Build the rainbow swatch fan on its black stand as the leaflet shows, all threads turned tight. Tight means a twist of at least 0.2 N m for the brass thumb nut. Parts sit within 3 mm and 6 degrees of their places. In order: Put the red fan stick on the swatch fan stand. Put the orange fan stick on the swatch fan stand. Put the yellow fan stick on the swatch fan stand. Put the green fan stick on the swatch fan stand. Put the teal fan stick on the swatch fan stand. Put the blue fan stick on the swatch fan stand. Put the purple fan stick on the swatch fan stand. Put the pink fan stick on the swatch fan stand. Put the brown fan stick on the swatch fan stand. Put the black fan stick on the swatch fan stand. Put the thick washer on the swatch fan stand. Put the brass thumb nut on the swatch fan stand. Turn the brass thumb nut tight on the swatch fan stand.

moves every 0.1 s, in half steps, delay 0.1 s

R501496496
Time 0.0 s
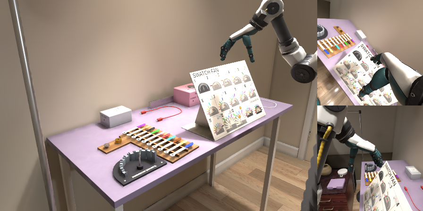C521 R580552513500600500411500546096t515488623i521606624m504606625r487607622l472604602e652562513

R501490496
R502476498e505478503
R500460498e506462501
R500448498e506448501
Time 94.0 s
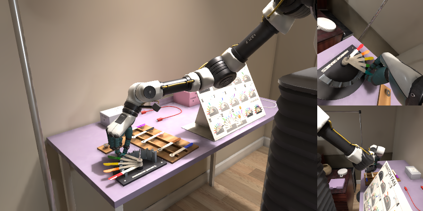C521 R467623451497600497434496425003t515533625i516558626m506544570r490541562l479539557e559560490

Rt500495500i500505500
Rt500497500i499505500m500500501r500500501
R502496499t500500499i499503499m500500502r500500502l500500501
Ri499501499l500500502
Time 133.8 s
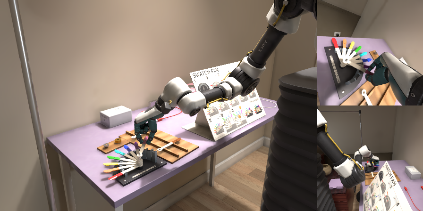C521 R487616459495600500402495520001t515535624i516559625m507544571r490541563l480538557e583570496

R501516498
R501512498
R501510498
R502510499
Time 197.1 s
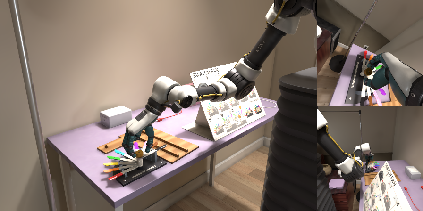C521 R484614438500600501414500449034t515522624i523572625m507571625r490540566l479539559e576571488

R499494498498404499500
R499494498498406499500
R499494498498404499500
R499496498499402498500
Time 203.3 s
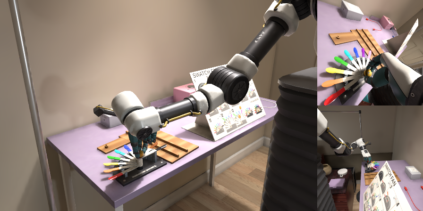C521 R484614438500600500530500595019t516528624i523563625m507561624r490543556l478542551e553558438

R504496501500498500500t500506498i499496499m500499499
R502496501500494500500t499500500i500501500m499500500
R504496501500486500500t500498500i500503500m500503500
R504496499500474500500t500496500i500505500m500505500
R502496499500456500500t500494500i500507500m500508501r500498502l500499502
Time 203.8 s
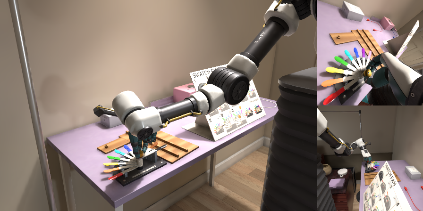C521 R484614438500600500525499597023t515526624i523565625m506563624r490543556l478542551e554560438

R500496500498434501500m500507501r500499503l500499503
R502498499498408501500t500498500r500498507l501498506
R504498499501388502500r500500505l501499504
R504498499501376502500t500501500m500501500r500499503
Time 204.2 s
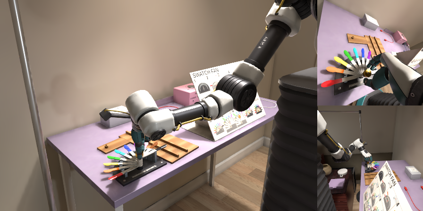C521 R484614438501600500476501597034t515521624i523571625m506570625r490541561l478540555e566570446

R502496501501374502500r500500502l500500502
R501496502500374500500r500500502
R500496500501374502500r500500502
R499496498498376501500r500500502l500500501
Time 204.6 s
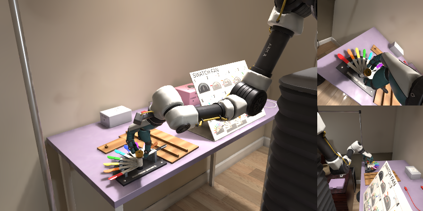C521 R484614438501600501411500546034t515522624i523571625m506571625r490541564l478540558e578576465

R501496498498376501500l501500501
R501494498498380501500r500499501
R501496498498386501500r500499501
R501496498498394499500l500499501
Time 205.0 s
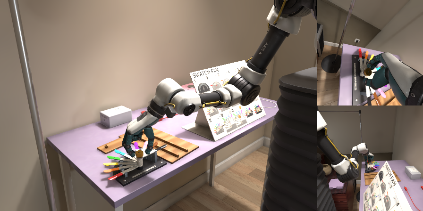C521 R484614438500600502406501466034t515522624i523571625m506571625r490541566l479540559e575571487

R499496498498400499500
R499494498498402499500
R499494498498404499500
R499494498498404499500
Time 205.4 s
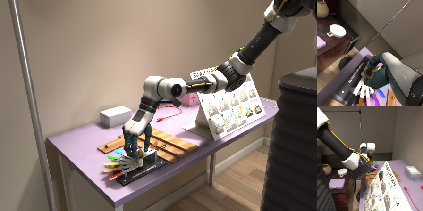C521 R484615438499600502449501414034t515522624i523571625m506571625r490540566l478539560e565562494

R499494498497402497500
R499494498497396497500
R501494496499394498500
R501494496499396498500
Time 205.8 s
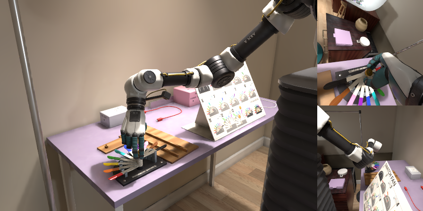C521 R484615438499600501515501401034t515522624i523571625m506571625r490540566l478539560e551558481

R503494497499400498500
R505492497499412498500
R505492497501428498500
R506492498501442498500
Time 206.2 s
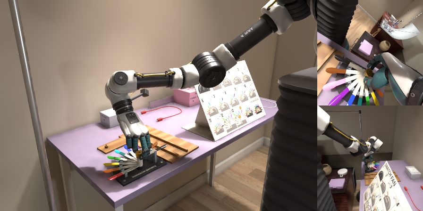C521 R483615438499600500571501429034t515522624i523571625m506571625r490540566l478539560e539548460

R508490498501462498500
hold
hold
hold
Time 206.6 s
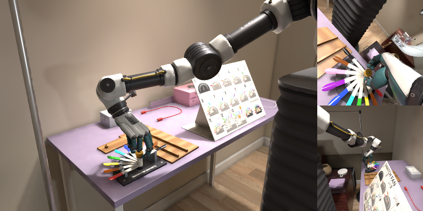C521 R483614438500600500585500447034t515522624i523571625m506571625r490540566l478539560e535542453

hold
R508494500t500505500i500495500m500495500
hold
Rt500505500i500495500m500495500
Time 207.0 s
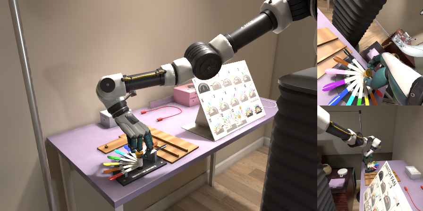C521 R484614438500600500584500446030t515524624i523569625m506569625r490540566l478539560e536543453

R506496500t500504500i500495500m500495500
Rt500499500i500495500m500495500
R506496500500504500500i500495500m500495500
R504496501500526500500i500495500m500495500
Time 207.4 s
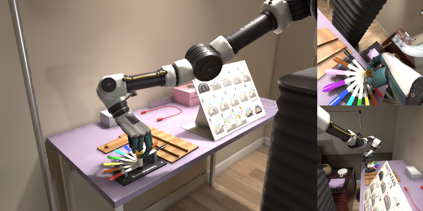C521 R484614438500600500584500446023t515525625i523563625m506563626r490540566l478539560e536544454

R502496501501554502500i500495500m500500499
R503496503501576502500t500505499i500498499m500498499
R503496503500590500500t500511498i499496498m500495497r500501498l501501498
R501496502498600501500t501516496i499494497m499491497r500500497l501500497
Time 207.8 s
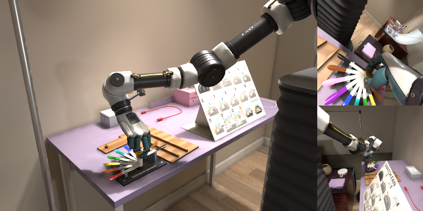C521 R484614438500600501558501419021t515527624i524560626m506564626r490540566l478539560e545554471

R500496500498606501500t501514496i499493497m499489496
R500494500498608501500r500500497l501500497
R500494500499604502500r500500497
R501494502499602502500i498493498l501501498
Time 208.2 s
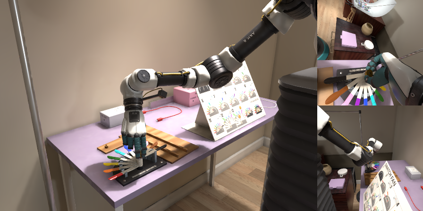C521 R484615438501600501501501400017t516530624i524560625m506564626r490540563l479539557e555559487

R501494502499598502500r500500497l500500498
R501496502501596502500
R501496504501596502500t500511497m500488495r500501497l500500498
R501496504501600502500
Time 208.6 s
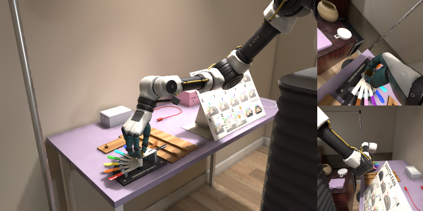C521 R484614437501600500433501426017t516530623i524561625m506565626r490540560l479539554e571566493

R502496506502604501500
R502496506502610501500t499510497i498491497r500501498l500501499
R503496505502616501500
R503496505504618501500
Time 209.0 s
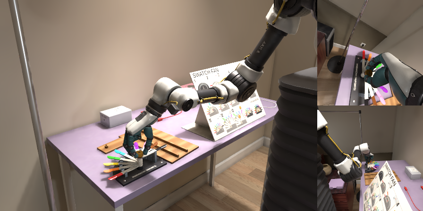C521 R484614437500600499401500487018t517530624i524561625m507564626r490541557l479540552e579575477

R505496505504620499500t497511497r499501499l500501499
R506496507504620499500
R508496506504618499500
R509496504504620499500
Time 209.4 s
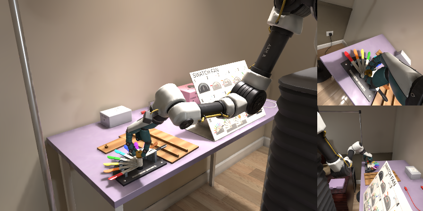C521 R483615437500600499421501562018t518529624i524561625m507563626r490542556l478541551e574575456

R509496504502620499500
R509494504502620499500
R511494501501612498500t496513496i499493497m499491496r500501499
R511494501503596497500
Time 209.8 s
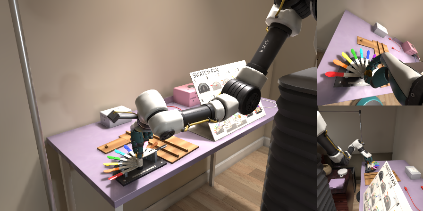C521 R483615438499600499489501599018t517528624i523560625m507562625r490542556l478541551e560565442

R510494499503570497500
R510494499501538498500t496514496i499495499m500492497
hold
hold
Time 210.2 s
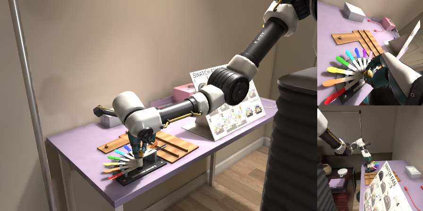C521 R483615438499600500529500596018t517528624i524559625m506562625r490543556l478541551e553558438

hold
Rt497509498i499497499m499495498
R510494499499496498500t499501500i500499500m500499500
R510494499499486498500t500498500i500502500m500502500
R510496497502476499500t500497500i500504500m500504500
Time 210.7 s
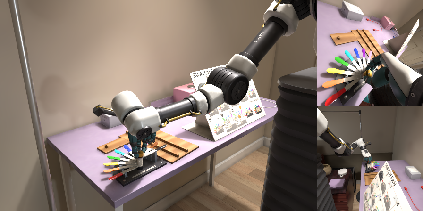C521 R483614438500600500528500596020t517527625i524560625m507563626r490543556l478541551e554559438

R506496498502456499500t499494500i500510500m500510500r500499501l500499501
R502498499500436500500t499494500i500511500m500508500r500499502l501498503
R502498499500408500500t499496500r500498506l501498505
R502498499500388500500t499500500i499503500r500499504
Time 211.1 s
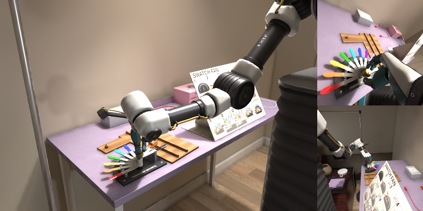C521 R484614438500600500495500600035t516521625i524571626m507571626r490542557l478540553e563567443

R502496501500378500500t499502500i499499500
R502496501500374500500r500498503l500500502
R502496499500374500500i500499500r500498503
R502496499499376502500r500499503l500500502
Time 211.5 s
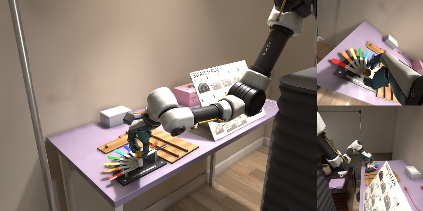C521 R484615438501600501423500563035t515522625i523571626m507572626r490540562l478539556e576576460

R500496500498376501500r500500502
R502496499498374501500l500500502
R499496498498380501500r500501502
R501496498498386501500
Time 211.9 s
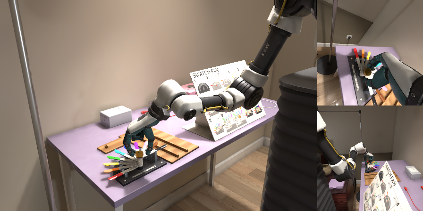C521 R484614438500600501401501485035t515522625i524571626m507572626r490539565l478539559e577573483

R501496498498394499500l501500501
R501496498498398499500
R499496498498402499500
R499494498498404499500
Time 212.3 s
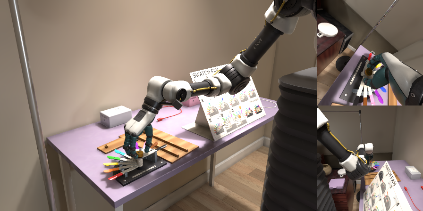C521 R484615438500600502436501423035t515522625i524571626m507572626r490540566l479539560e568564495

R499494498498404499500
R499494498498402499500
R499494498499396498500
R501494498499394496500
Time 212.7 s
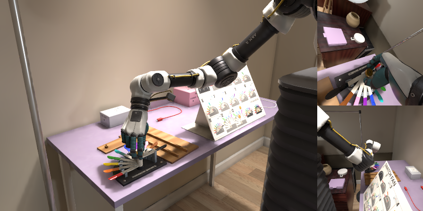C521 R484615438499600501497501400035t515522625i524571626m507572626r490540566l479539560e555559487

R501494496499396496500
R501494496499400498500
R505492497501412498500
R508492498501426498500
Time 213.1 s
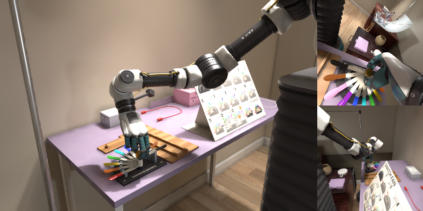C521 R483615438498600500561501421035t515522625i524571626m507572626r490540566l479539560e542551465

R508492498501440498500
R506492498501462498500
hold
R506492500
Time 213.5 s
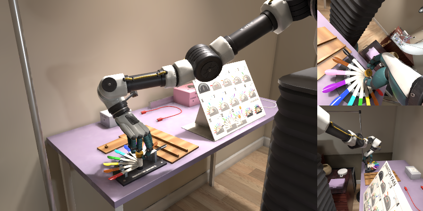C521 R483615438500600500584500446035t515522625i524571626m507572626r490540566l479539560e535541452

hold
hold
hold
R508494498t500506500i500495500m500494500
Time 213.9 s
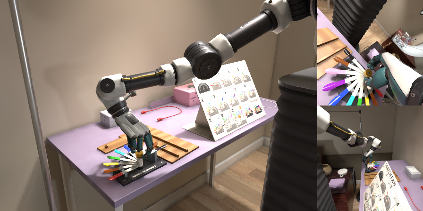C521 R483615438500600500584500446035t515522625i524571626m507572626r490540566l479539560e535541452

hold
R508496500i500494500m500494500
Rt500501500i500494500m500494500
Ri500494500m500494500
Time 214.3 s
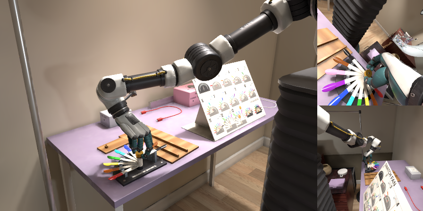C521 R484614438500600500584500446024t515526625i524566626m507566626r490540566l479539560e536543453

R506496500500504500500i500494500m500494500
R504496501500526500500t500502500i500499500m500498499
R503496503501550502500t501509498i499497499m499497498r500500499l500500499
R503496503501572502500t501516496i499495498m499494497r500500497l500500497
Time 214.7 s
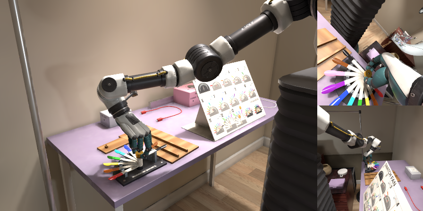C521 R484614437500600500581500442022t515525625i524561626m507562626r490540566l479539560e537545455

R503496503500588500500t502518495i499492497m499491496
R504496501498598501500t503516495r500500497
R504496501498602501500t504516496i498490497m500490496r500500497l501501497
R504494501498606501500
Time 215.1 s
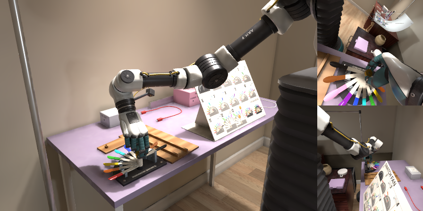C521 R484615438500600501530501405019t513529624i524562626m506563626r490540563l479539557e551558481

R504494501498604501500r500500497
R504496501499600502500r500500497l500500498
R504496501499598502500
R504496501501596502500t504515496m499489496r500501497l500500498
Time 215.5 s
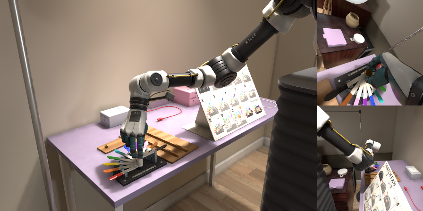C521 R484615438500600501463501407019t514529624i524563626m506563626r490540559l479540554e564562495

R504496501500596500500
R504496501501598502500
R504496501501606502500r500501499l500501499
R505496503502612501500
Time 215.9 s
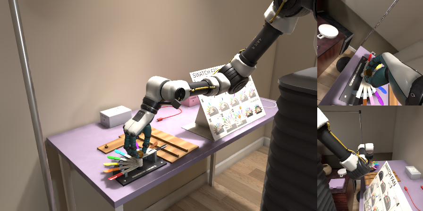C521 R484615438501600500419500441019t515530624i524563626m506563626r490541557l479540552e573568492

R505496503502620499500
R505496503502626499500t502514496i498487496r499501499l500501499
R504496501502628501500
R506496500504630501500
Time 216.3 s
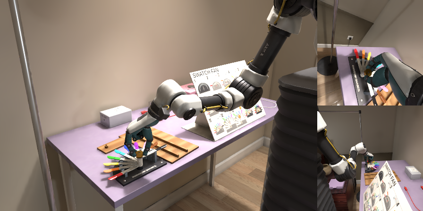C521 R484615438501600499401501516018t517530624i524564626m506562626r490542557l478541551e579576472

R506496500502630499500
R506496500502632499500
R506496500502630499500t499515496i498488496m500493497r500501500
R506496498504626499500
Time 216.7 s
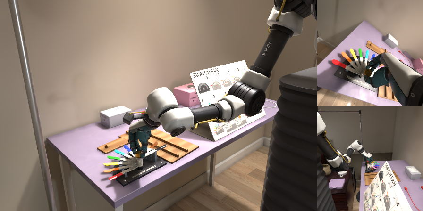C521 R484615438499600499459501591018t517528625i524562626m506560625r490542556l478542551e566570446

R506494498501608498500
R506494500501586498500
R506494500500552500500
R506494500500522500500t499517495
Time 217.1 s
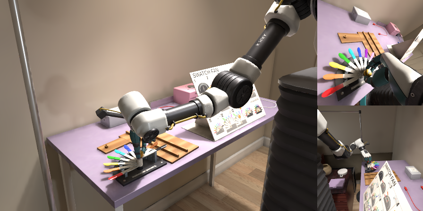C521 R484615438500600500526500597018t516528625i524562626m506560625r490543556l478542551e553558438

R506494500500504500500
hold
hold
R504496499500496500500t499509498i499495499m500497499
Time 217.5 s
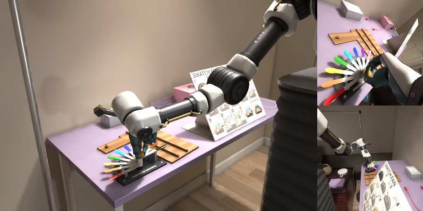C521 R484615438500600500531500595018t516528625i524562626m506560625r490543556l478542551e553558438

R504496499500494500500t500501500i500500501m500501500
R504496501500486500500t500498500i500502500m500502500
R504496501500474500500t500496500i500504500m500504500
R502496499500454500500t500492499i500510499m500511500r500499502l500499501
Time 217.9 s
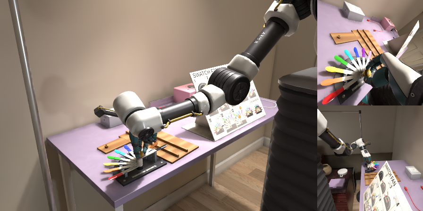C521 R484614438501600501522499597023t516525625i524564626m506562625r490543556l478542551e555560438

R500498500498434501500t499493499i500509499r500500504l501497503
R502498499498408501500t499498500i499505500r500499503l500499504
R502498499499388502500i499501500r500498506l500499503
R502496499501378502500t500503500r500498505l501499506
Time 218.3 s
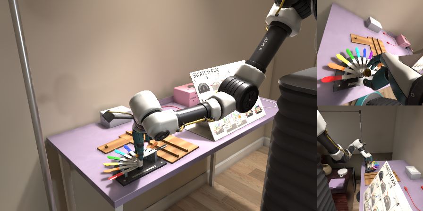C521 R484615438501600500466501594037t515520625i524572626m506572626r490542560l478540554e567570446

R502494501501374502500t500502500r500500504
R502496501500374500500r500500502
R500496500500376500500r500500502
R499496498498374501500
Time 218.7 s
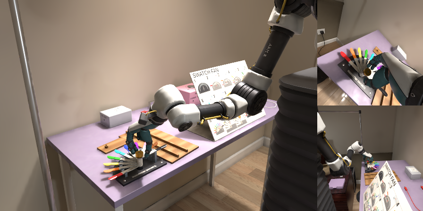C521 R484615438501600501407501536035t515522625i523572626m506572626r490541565l479539559e578576465

R499496498498376501500
R501496498498382501500
R501496498496386501500
R501494498496392499500
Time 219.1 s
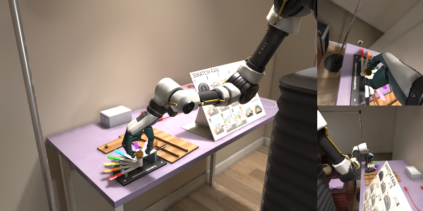C521 R484615438500600502409501458035t515522625i523572626m506572626r490541566l479539559e576571487

R499494498498398499500
R499494498498402499500
R499496498498404499500
R499494498498404499500
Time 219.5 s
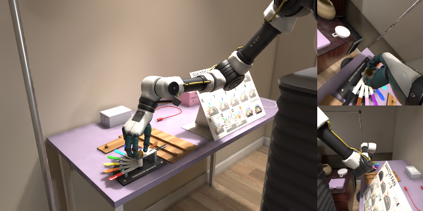C521 R484615438500600502456501410035t515522625i523572626m506572626r490541566l479539559e565562494

R499494498498402499500
R499494498498398499500
R501494498499394498500
R501494496499396498500
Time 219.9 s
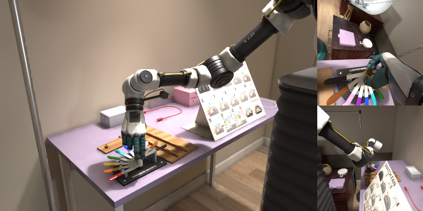C521 R484615438499600501514501401035t515522625i523572626m506572626r490541566l479539559e555559486

R503494495499400498500
R505492497501412496500
R506492498501426498500
R506492498501440498500
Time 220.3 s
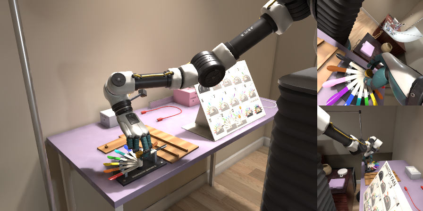C521 R483615438499600500574500433035t515522625i523572626m506572626r490541566l479539559e539548460

R506492498501462498500
R508490498
hold
hold
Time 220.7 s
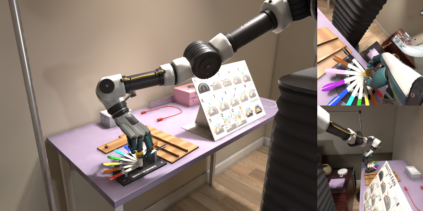C521 R484615438500600500585500447035t515522625i523572626m506572626r490541566l479539559e535542452

hold
hold
Rt500506500i500494500m500495500
hold
Rt500506500i500494500m501495500
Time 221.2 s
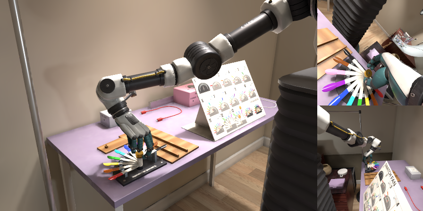C521 R484615438500600500584500446030t515525625i523569626m506570626r490541566l479539559e535541452

Rt500502500i500494500m501494500
Rt499500500i500494500m500494500
Ri500494500m500494500
Rt500503499i500498499m500499499
